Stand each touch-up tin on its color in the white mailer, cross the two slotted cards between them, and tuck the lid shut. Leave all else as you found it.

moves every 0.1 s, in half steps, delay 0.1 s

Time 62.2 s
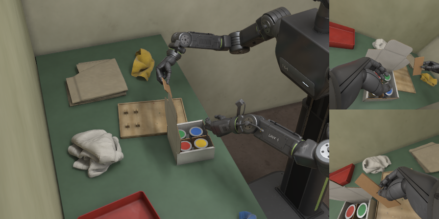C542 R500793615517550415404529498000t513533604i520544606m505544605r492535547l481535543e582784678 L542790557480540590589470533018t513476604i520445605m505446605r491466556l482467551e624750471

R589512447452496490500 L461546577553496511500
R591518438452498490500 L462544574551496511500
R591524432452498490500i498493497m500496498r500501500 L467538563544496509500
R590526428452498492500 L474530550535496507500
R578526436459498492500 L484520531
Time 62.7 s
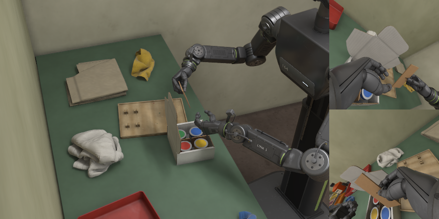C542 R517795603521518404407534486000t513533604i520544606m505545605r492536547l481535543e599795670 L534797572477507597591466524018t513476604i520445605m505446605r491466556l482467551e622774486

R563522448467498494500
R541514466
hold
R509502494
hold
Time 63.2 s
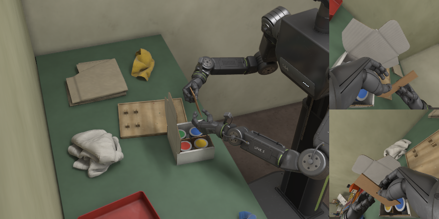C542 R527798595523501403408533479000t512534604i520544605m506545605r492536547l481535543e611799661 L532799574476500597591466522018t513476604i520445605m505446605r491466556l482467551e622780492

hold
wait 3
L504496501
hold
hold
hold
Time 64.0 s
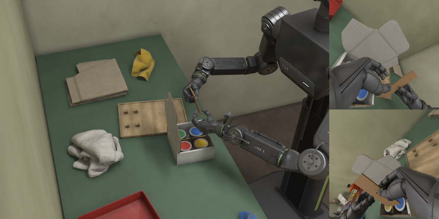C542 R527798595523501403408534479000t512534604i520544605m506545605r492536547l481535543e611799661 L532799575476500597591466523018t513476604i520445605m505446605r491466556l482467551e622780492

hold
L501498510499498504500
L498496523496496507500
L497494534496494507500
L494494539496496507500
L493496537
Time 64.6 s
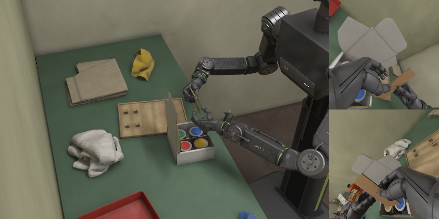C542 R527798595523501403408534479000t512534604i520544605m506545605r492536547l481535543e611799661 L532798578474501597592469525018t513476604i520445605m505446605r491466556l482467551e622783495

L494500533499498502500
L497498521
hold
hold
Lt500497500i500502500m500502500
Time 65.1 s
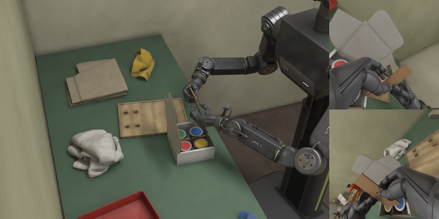C542 R527798595523501403408534479000t512534604i520544605m506545605r492536547l481535543e611799661 L530798583473502596592471526018t513476604i520445605m505446605r491466556l482467551e622787501

L502500501t500495500i500504500m500504500
Lm500504500
Lt500496500i500504500m500504500
Lt500496500i500504500m500505500
Rt503512495m499495498 Lt500496500i500504500
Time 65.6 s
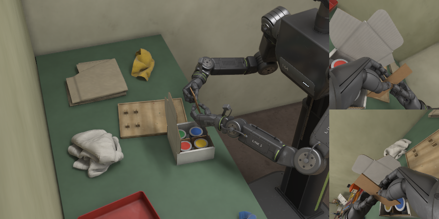C542 R527798595523501403408534479000t512534604i520544605m506545605r492536547l481535543e611799661 L530798584473502596592471526008t513471604i520450605m505450605r491466556l482467551e622787501

Lt500496500i500504500m500505500
Lt500495500i500504500m500505500
Lt499500500i500505500
Lt500498499i500502500m500501499
Lt501492497i499501499m500502498r500500499l500500499
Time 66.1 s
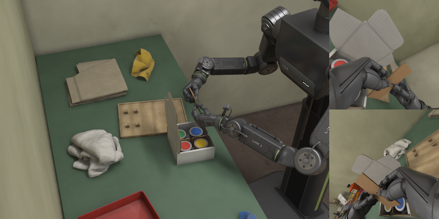C542 R527798595523501403408534479000t513534604i520544606m505545605r492536547l481535543e611799661 L530798583473502596592471526001t513469605i520455606m505456606r491466556l482467551e622787501

Lt501486495i499502498m500504497r500500497l501500498
Lt501486495i499504498m499505497
Li499505498l501500498
Lm499506497r500500498l501500498
Lt501489496r500500498
Rt502511496 Lr500500498l500500498
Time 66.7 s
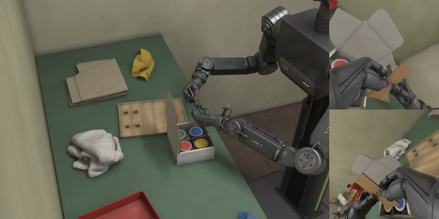C542 R527798595523501403408534479000t513533604i520544606m505545605r492536547l481535543e611799661 L530798584473502596592471526000t513466604i520455605m505455605r492467552l483467547e622787501

hold
Lr500500498l500500498
Rt501506498i499497499m500498499
Rt500501500i500501500m500500501 Lr500500498l500499498
Rt500499500m500501500
Rt500499500i500501500m500502500
Rt500498500i500502500m500502500 Lr500499499l500499499
Rt500497500i500503500m500503500
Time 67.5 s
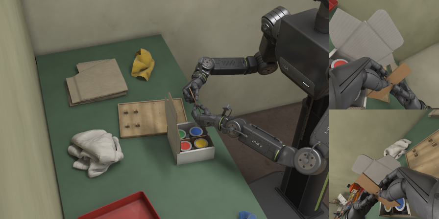C542 R527798595523501403408534479002t513531604i520546606m505546606r492536547l481535543e611799661 L530798583473502596592471526000t513466604i520455605m505455605r492467549l482466544e622787501

Rt500492500i500509500m500508500r500498502l500499503
Rt500494500r500498503
Ri500505500r500499506l501499505 Lr500499499
Rr500499505l501499502
Rl500500501
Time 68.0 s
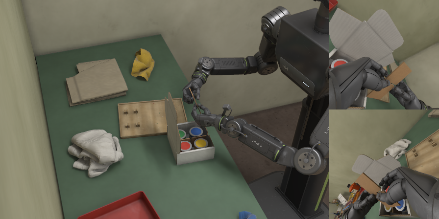C542 R527798595523501403408534479017t512525604i520554606m505554606r492534551l482534546e611799661 L530798584473502596592471526000t513466604i520455605m505455605r492466548l482465543e622787501

Rr500500502l500500501
R501498510r500500502l500500502 Lr499499500
R497498526l501499503
R490498540507502504500 L501498498496502499500
R483496544519504509500 L499500496485502500500e481474482
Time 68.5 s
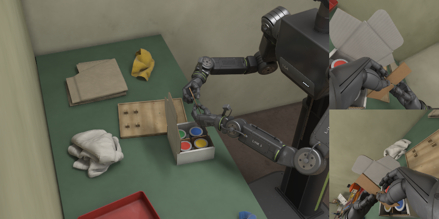C542 R527798596523501403408534479018t513524604i520554606m505555606r492534555l482533549e611799662 L530798583473502596592471526000t513466604i520455605m505455605r491464547l482465543e622787501

R474496540529508515500 L498502494475504499500
R458494538536510519500 L495502491462506498500
R445494533539510521500 L497502490455508495500
R433494526539510521500 L495502489451508495500
R426494516539510521500 L495504489449508495500
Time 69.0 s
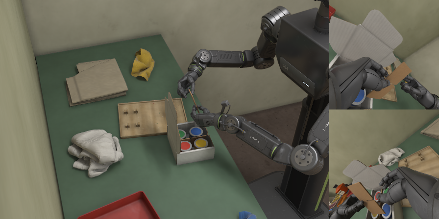C542 R520798605517520404405528489018t513524604i520554606m505555606r492534556l482532550e607796668 L530799583476519595592474528000t513466604i520455605m505455605r491464547l482465543e616779496

R420496503539512521500 L495506489449508495500
R419494491539512523500 L495504491449510495500
R421496482539512521500 L495504489449510495500
R432496479536512519500 L495504489449510495500e443418505
R447496481529510517500 L495506489449508495500e445420513
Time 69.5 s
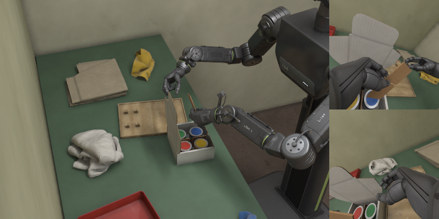C542 R504799605506546412401515501018t513524604i520554606m505555606r492534556l482532550e593794669 L528802580483551584593481531000t513466604i520455605m505455605r491464547l482465543e605765493

R465496487520508511500 L495506491449508495500
R481498493512504507500 L495508489449508495500
L495508489449508495500
L495510489449508495500
L493510489449508495500
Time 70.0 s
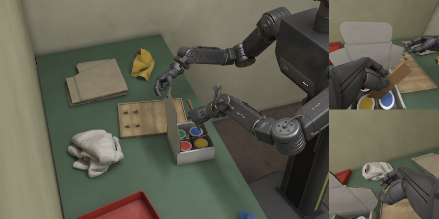C542 R496799603498558419400507507018t513524604i520554606m505555606r492534556l482532550e587793666 L527804578489577563594488531000t513466604i520455605m505455605r491464547l482465543e595751496

L492512488447508496500
L492514486447508496500e462452552
L492516486449508495500
L491518484449508495500e471472553
L491520482449508495500i498506498m500505498e479500551
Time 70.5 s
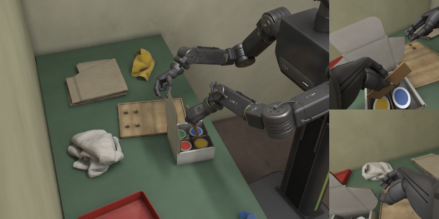C542 R496799603498559419400507507018t513524604i520554606m505555606r492534556l482532550e586794666 L525808574495595532596495528000t513466604i520455605m505455605r491464547l482465543e588742505

L491518482453508496500e487522543
L494516485462506496500e495538535
L497512488472504497500e497530526
Le498522517
hold
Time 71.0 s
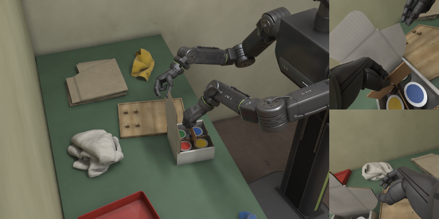C542 R496799603498559419400507507018t513524604i520554606m505555606r492534556l482532550e586794666 L523812570500600503597500524000t513466604i519455605m505455605r491464547l482465543e585744513

L502500499
hold
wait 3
R504496499
hold
hold
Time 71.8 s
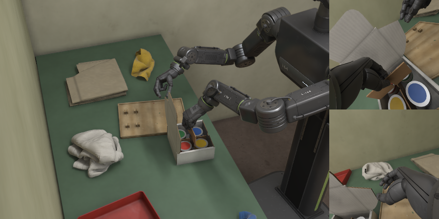C542 R496799603498559419400507507018t513524604i520554606m505555606r492534556l482532550e586794666 L523812570500600500597500524000t513466604i519455605m505455605r491464547l482465543e585745514

hold
L509506502497506505500
L511512503496510509500e507520494
L511518503496510509500e511530493
L509524502e512538497
L506532500501504502500e513546503
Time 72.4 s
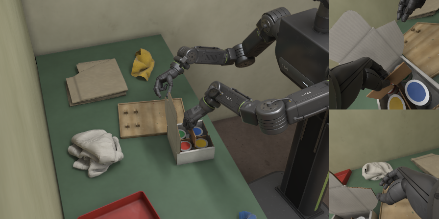C542 R496799603498559419400507507018t513524604i520554606m505555606r492534556l482532550e586794666 L524814570496600499598504520000t513466604i519455605m505455605r491464547l482465543e586748513

L504538499e518554504
L504542499e521560507
L504542499e521560509
L504536499e519552509
L504536499e517544510
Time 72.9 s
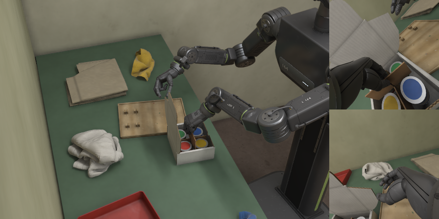C542 R496799603498559419400507507018t513524604i520554606m505555606r492534556l482532550e586793666 L524821571496600499598505519000t513466604i519455605m505456605r491464547l482465543e589757513

Lt500490496
hold
L504506499
hold
hold
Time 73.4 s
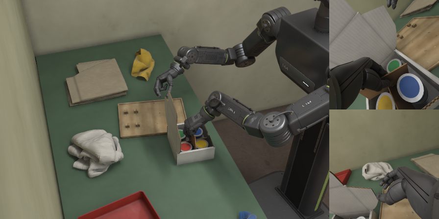C542 R496799603498559419400507507018t513524604i520554606m505555606r492534556l482532550e586794666 L524825571495600499598505519000t513466604i519455605m505456605r491464547l482465543e591763514

L501506498t500487495i499507497m499506497
Lt501480491i499510495m499509495e505516505
L502508499t501479491i498511495m499510495
L504510499t502478490e512526505
L504514499e512526507
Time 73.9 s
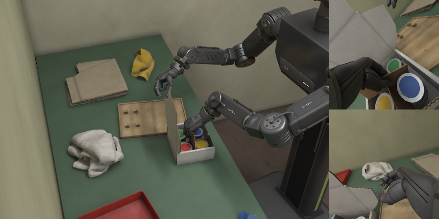C542 R496799603498559419400507507018t513524604i520554606m505555606r492534556l482532550e586794666 L524825570496600499598505519000t512466604i520456605m504456604r491464547l482465543e592764514

L504518499e513528509
hold
L502512499
hold
hold
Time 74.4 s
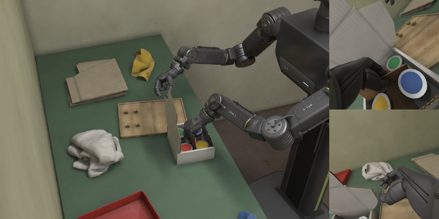C542 R496799603498559419400507507018t513524604i520554606m505555606r492534556l482532550e586794666 L524827570496600499598504519000t512466604i518455605m503456605r491464547l482465543e594768515

hold
Lt501484493i499509496m501508496
L504498499t500494498i500503499m501503499
L504496499t500501500i500499500m500499500
L502492499498500501500t500501500
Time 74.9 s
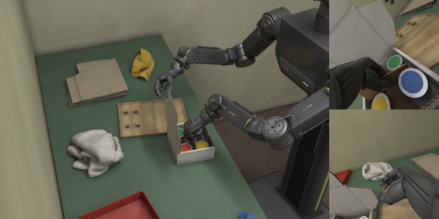C542 R496799603498559419400507507018t513524604i520554606m505555606r492534556l482532550e586794666 L524827570496600499598505519000t512466604i519455605m503456605r491464547l482465543e594768515

L501482504487500497500t500501500i500498500m499498500e493496519
L500472508474500495500t500502500i500498500m499498500
R504498499 L501466512464500491500t500506500i500494500m499494500r500501501l500500501
L501466512461500492500t500507500i500494500m501493500r500501504l500501503e461452554
L502474508469500494500i501495500m502494500r500501503l500501502e465452540
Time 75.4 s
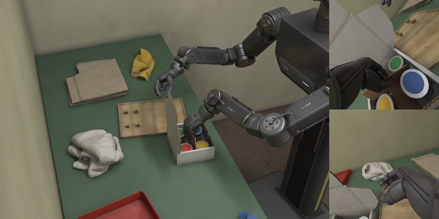C542 R496799603498559419400507507018t513524604i520554606m505555606r492534556l482532550e586793666 L524824571498599488598504518006t512470604i519451605m502452605r491464547l482465543e592767519

Lt501503500i501497500m502496500r500501506l501501504
L502492499m502498500
Ll500500502
Lr500500502l500500501
Ll500500501
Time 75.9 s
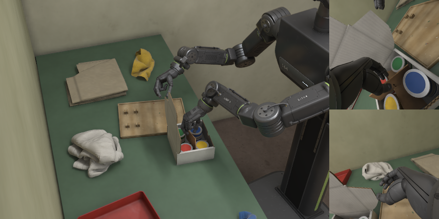C542 R496799603498559419400507507018t513524604i520554606m505555606r492534556l482532550e586794666 L524821571501597475598504518017t513475604i519446605m505446605r491466554l482467548e588761524

L504496493504498501500
L505490482513494501500e513512470
L509486464523490502500l501500501e519514447
L512484453532486502500e524510429
L515490446532486502500e525502425
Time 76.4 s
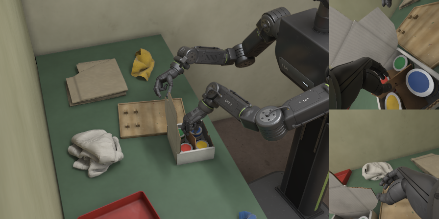C542 R496799603498559419400507507018t513524604i520554606m505555606r492534556l482532550e586794666 L524820569501598482598503521018t513475604i519445605m505445605r491466555l482467549e589762520

L515498448525488501500e524500434
L511502458517492502500t500496500i500504500m500504500
L509504473
Lt500496500i500504500m500504500
Lt500496500i500505500m500505500
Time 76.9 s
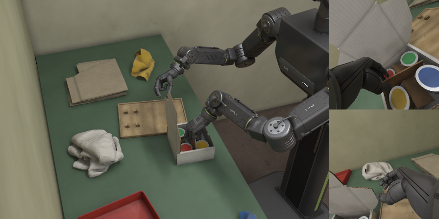C542 R496799603498559419400507507018t513524604i520554606m505555606r492534556l482532550e586794666 L526820561501600497596500528011t513472604i520449605m505449605r491466556l482467550e593762508

Lt500496500
Lt500496500i500505500m500505500
Lt500496500i500505500m500505500
Lt500496500i500505500m500505500
Lt500497499i500501499m500501499
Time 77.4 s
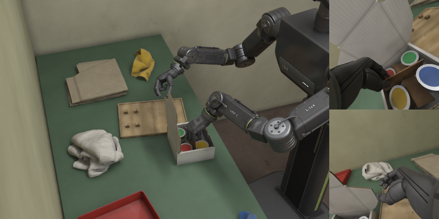C542 R496799603498559419400507507018t513524604i520554606m505555606r492534556l482532550e586794666 L527820560501600497596500528001t513468605i520455606m506455606r491466556l482467550e594762508

Lt501492497i499502498m499502498r500500498l500500499
Lt501488495i499504498m499503497l500500498
Li499505498m499505497r500500497
Li499506498l501500498
Rt500496501i500505501m500497498 Lr500500498l501500498
Rt500486502i498517502m499487487 Lr500500498
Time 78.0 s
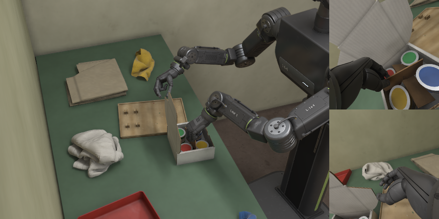C542 R496799603498559419400507507018t513524604i520554606m505555606r492534556l482532550e586794666 L527820561501600497596500528000t513466604i520455605m505455605r491466553l482467548e594762508

Rt500474501i495527500m499484473 Lr500500498l500500498
Rt500471498i496527497m500487465
Rt500479496i495518496m501495474 Lr500500498l500500498
Rt500489497m501498487
Rm501499495
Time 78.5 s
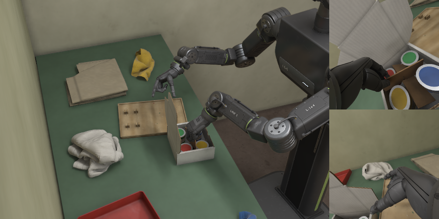C542 R496799603498559419400507507055t513494605i515586605m505537569r492534556l482532550e586794666 L527820561501600497596500528000t513466604i520455605m505455605r492466550l482467545e594762508

Rm500500496 Lr500499498l500499499
hold
hold
Rt500507501i499493501 L502486499509502502500
Rt500510501i499490501 L502470499520502505500
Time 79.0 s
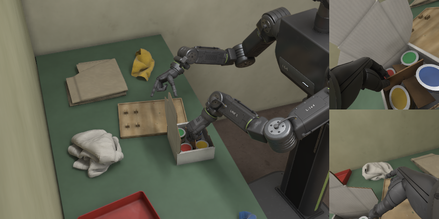C542 R496799603498559419400507507060t512490603i513589604m505536562r492534556l482532550e586794666 L527820561501600497596500528000t513466604i520455605m505455605r492466548l482466543e594762508

L504454493531504508500
R506500498t500506500i500494500 L506442484540504510500
R521508503507496504500t500506501i500493501 L512436468544504511500
R541518508515490508500t500502500i500498500 L517438448544504511500
R564528508522482513500 L526452420534504510500i498507497r500499499l500499499e572486406
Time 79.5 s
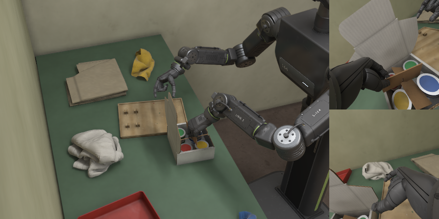C542 R497800603498560420400506506041t513502605i512575605m505536562r492534556l482532550e587794667 L527810558495598520597499525000t513466604i520455605m505455604r492466548l482466543e599762498

R578536504529476515500i500502500 L532470396522504506500e580482406
R579538493532474518500 L538486378514502505500e586478411
R573540480534472518500 L540496371e589476416
R563538464536472517500 L541500369504500501500e590476426
R553536451536470517500 L540500371504500501500e588472435
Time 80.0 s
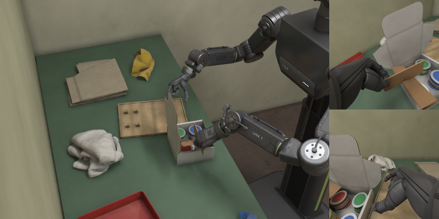C542 R511808603502575434401495491042t512502604i512577605m505536562r492534556l482532550e596792673 L533806538492594533597500524000t513467604i520456605m505455604r492465547l482465542e615759480

R541532437536470517500 L536500389e575472449
R534530427536470517500 L530500411502500501500
R524528419534470520500 L520500445
R518528412534470518500
R510526406534468518500
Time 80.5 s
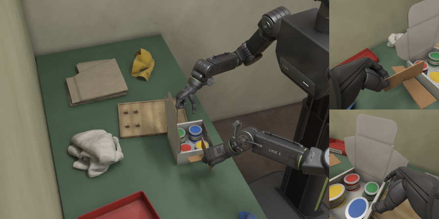C542 R518815590503589455406487468042t512502604i512577605m505536562r492534556l482532550e593793670 L539806519491593535597500523000t513467604i520456605m505455604r492465547l482465542e629754470

R506524401534468518500 L501500498
R503522398534468518500
R501522396534468518500
R500520399532468518500
R499520403532470518500 L502498501
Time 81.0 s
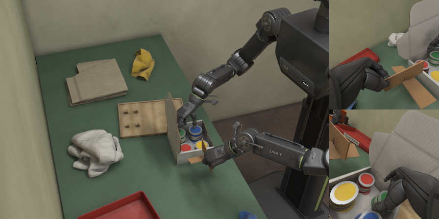C542 R519821571499597477417487446042t513502604i512577605m505536562r492534556l482532550e582797656 L539806518491593535597500523000t513467604i520456605m505455604r492465547l482465542e630754470

R499516418527474516500
R499510436520480513500
R502506462512486507500
hold
hold
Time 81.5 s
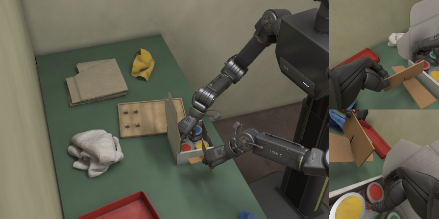C542 R519824557493599492428489432042t513502604i512577605m505536562r492534556l482532550e574797642 L539806518491593535597500523000t513467604i520456605m505455604r492465547l482465542e630754470

hold
hold
Lt500489496m501504499r500499500
hold
R499500502
L501500502
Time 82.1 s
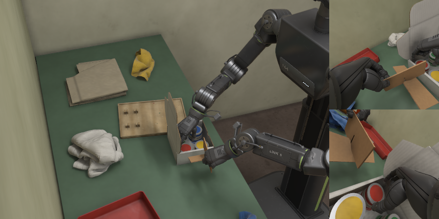C542 R519824557493599493428490431042t513502604i512577605m505536562r492534556l482532550e574797642 L539806518491593535597500523000t512467604i520456605m506455605r492464547l482465542e630754470

hold
hold
hold
R502514501
R502530499
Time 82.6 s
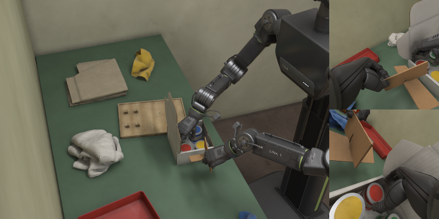C542 R518824557493599493428490431042t513502604i512577605m505536562r492534556l482532550e573797642 L539806518491593535597500523000t512467604i520456605m506455605r492464547l482465542e630754470

R502542499 Lt502489496m499505497
R502540499t500504500i500498500
R502530499t500506500i500496500
Ri500496500
Rt500505500i500496500
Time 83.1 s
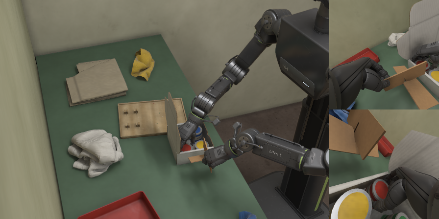C542 R518831557493599493428490431037t512506604i512574605m505536562r492534556l482532550e575798642 L539806518491593535597500523000t513467604i520456605m506455605r492464547l482465542e630754470

Rt500499500i500495500
R501500502t501505500i501494500
Rt501513500i501488500m500500497r500500498l500500498
Rt501520498i501483498
Rr500500497l501500498
Rt501520498i501481498m500500497l501500498
Rr500500498
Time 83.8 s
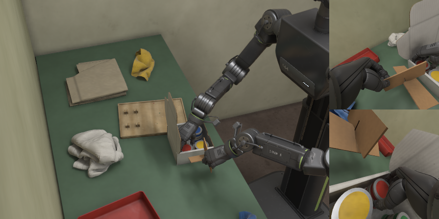C542 R518832557493599493428490431033t513508604i512571605m505536560r492534553l483532548e575798642 L539806518491593535597500523000t513467604i520456605m506455605r492464547l482465542e630754470

R501498504i502481498m500500497r500500498l500500498
R499496511
R496498516m500500497r500500498l500500498
R495500518
R496502516t500510499i500490499m500500499
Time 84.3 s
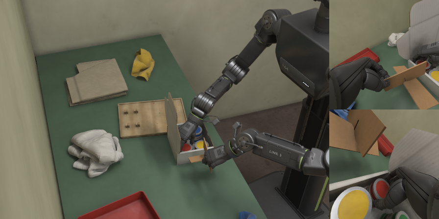C542 R518831558493599493428490431033t513509605i513571605m505537556r492533551l483532545e575798642 L539806518491593535597500523000t513467604i520456605m506455605r492464547l482465542e630754470

Rt500500499i499500500m500500502r500500501l500500501
R500502506t500499500i500501500
Rt500498500i501501500
Rt500498500i501501500
Rt500498500i500502500
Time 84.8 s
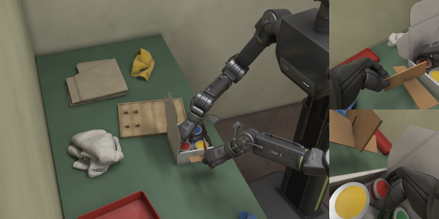C542 R517832560493599493428490431036t513506604i512574605m505537556r492533551l482532546e575797644 L539806518491593535597500523000t513467604i520456605m506455605r492464547l482465542e630754470

Rt500497500i500503500
Rt500497500
Ri500501500m500500503r500500502l500500501
Rm500500504 L502498501
Rt500499500m500500504l500500501
Rm500500503r499500502l500500501
Rl500500501 Lt503489496i499505498m499505497
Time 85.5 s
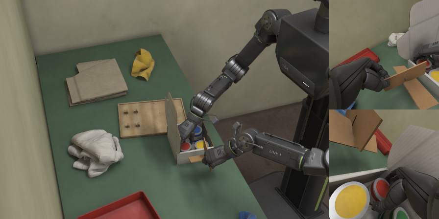C542 R517832560493599493428490431042t513502604i513577605m505536560r492533553l482532547e575797644 L539806518491593535597500523000t513467604i520456605m506455605r492464547l482465542e630754470

Rl500500501
Rm500500501r500500501l500500501
Rl500500501
Rr500501501l500500501
R502494501l500500501 L502500501
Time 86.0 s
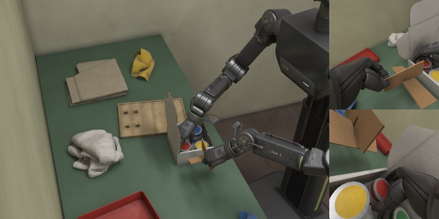C542 R517832560493599493428490431042t513502604i513577605m505536562r492533555l482532549e575797644 L539806518491593535597500523000t513467604i520455605m505455604r492464547l482465542e630754470

R502478501 L509506504500492500500
R501460504l501500501 L518516504501484502500
R503446510505500503500 L528528505499472502500
R503440520510498506500 L538538504499464502500
R500448539517494508500 L543544505497458503500
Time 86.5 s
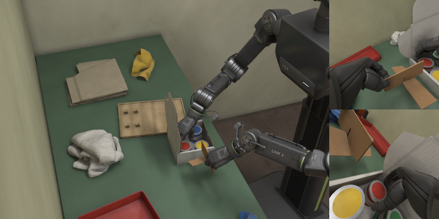C542 R517826561492599494428490431042t513502604i513577605m505536562r491534555l482532550e574797644 L542809519488593534595501532000t513467604i520455605m505455604r492464547l482465542e632756470

R495462559523492510500 L545546506497456505500
R486486572528490511500 L543546507497456505500
R480506578530490513500 L541544508497456505500e518548520
R477518568528490511500 L537542507497462505500
R479518553522492511500 L530542504499470502500
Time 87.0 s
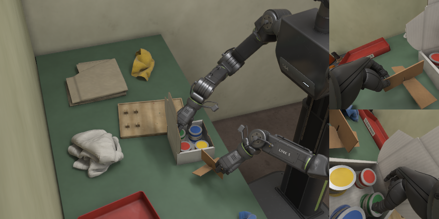C542 R515822573484598509433496426042t513502604i513577605m505536562r491534555l482532550e571793651 L550818519476593526581504559000t513467604i520455605m505455604r492464547l482465542e637767473

R486512533514496507500 L519538503499480502500
L513534501
L506528500
L504524501
L502516501t501489496m500504499
